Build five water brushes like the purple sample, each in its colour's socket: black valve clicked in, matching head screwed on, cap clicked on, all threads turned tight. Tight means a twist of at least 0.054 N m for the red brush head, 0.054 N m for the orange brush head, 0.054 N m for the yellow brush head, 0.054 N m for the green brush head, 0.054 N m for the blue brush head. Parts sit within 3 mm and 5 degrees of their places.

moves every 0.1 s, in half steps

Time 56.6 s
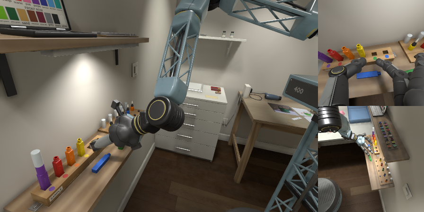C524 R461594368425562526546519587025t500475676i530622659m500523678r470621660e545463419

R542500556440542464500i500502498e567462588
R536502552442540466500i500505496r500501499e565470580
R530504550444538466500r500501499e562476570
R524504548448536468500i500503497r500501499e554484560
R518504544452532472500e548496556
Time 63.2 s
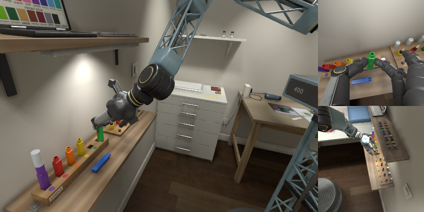C524 R456583379428565522543517589015t500480675i530595676m500518677r470595676e555451427

R460514462548464530500e448552456
R470518470536474522500e458552466
R482522482522484516500e470544478
R490518492510492508500e482530488
R496510498504498504500e492516496
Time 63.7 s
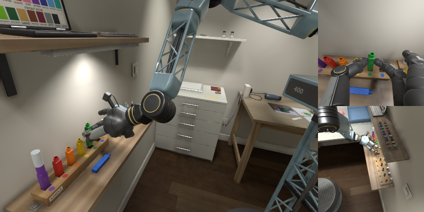C524 R450587373415549522525501597015t500480675i530595676m500518677r470595676e546461419

Rt500507498m500489496r500499500
Rt500504499m500494498
Rt500503499i500502499m500495498r500502499
Ri500504498r500505498
Ri500505497r500506497
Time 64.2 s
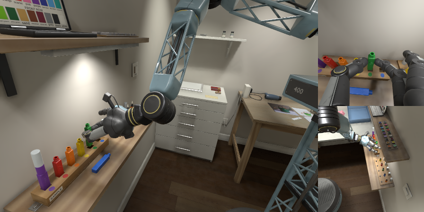C524 R450587373415549522525500597016t500480675i530596675m500519678r470596675e546462419

Rt500503499i500505498r500505498
R500500502
hold
Ri500501499r500501499
R502502500502500504500
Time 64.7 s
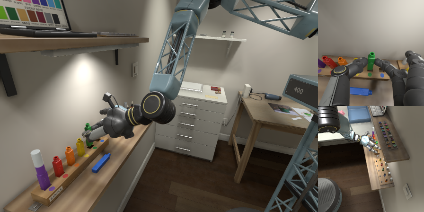C524 R450587374415548522526500597016t500480675i530601673m500519677r470601673e546462419

R502504498508502510500
R502508494508502512500m500494498
R500508494
R502510500502500502500i500499501r500499501
R502514502
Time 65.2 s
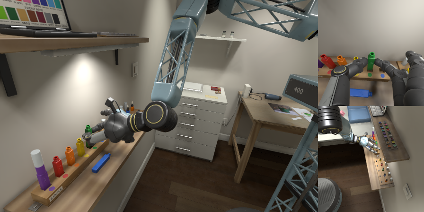C524 R451589373413542525526498596016t500480675i530602673m500519677r470602673e543466417

R500518500i500500501r500500501
R500522498r500501500
R500522500
R500522500i500500499
R498518500t500505499m500492498r500499500
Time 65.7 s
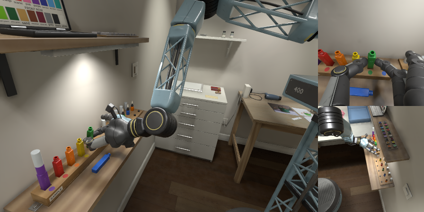C524 R451594373413542525526498596016t500480675i530602673m500519677r470602673e542470417

R498514500t500506498i500498501m500491497r500498501
R500510500i500495503m500489497r500497501
R500508500t500507498i500494503m500488496r500496502
Rt500508497m500486495r500496502
Ri500497501r500496502
hold
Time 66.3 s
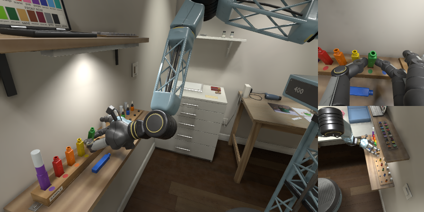C524 R451595373413542525526498596015t500481675i530595676m500519677r470597676e541472417

R500500500
hold
hold
hold
R500500500
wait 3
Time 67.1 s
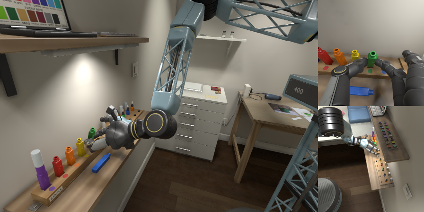C524 R451595373413542525526498596015t500480675i530595676m500519677r470595676e541472417

Rt500507497i500499500m500487495r500499500
Rt500503499m500494498
R498502502t500499500i500501500m500500501r500501500
R496502502i500501500m500501500r500501500
Rm500501500
Rt500499500m500501499
Rt500501500m500499500
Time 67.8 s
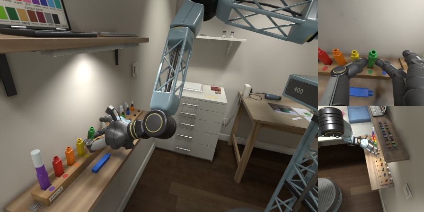C524 R450596374413542525526498596018t500479675i530595676m500521678r470596676e541472417

R514496496t500497500m500502500
R534490490m500502500
R546484484484506496500
R542482480458516488500t500498500i500509495r500509495
R534486482438526480500t500498500i500517491r500517490
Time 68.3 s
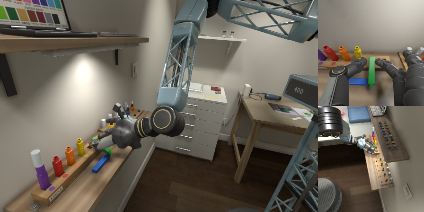C524 R458593371416548523531508595023t500476675i530597675m500523678r470597676e544469421

R528488480430532474500i500520488r500518489
R522492478428536472500i500518488r500517488
R516494478430540470500i500513490m500501500r500513490e542496560
R512500482434544468500i500509493r500510492e532504546
R508504482438548466500i500505496r500506495e524508536
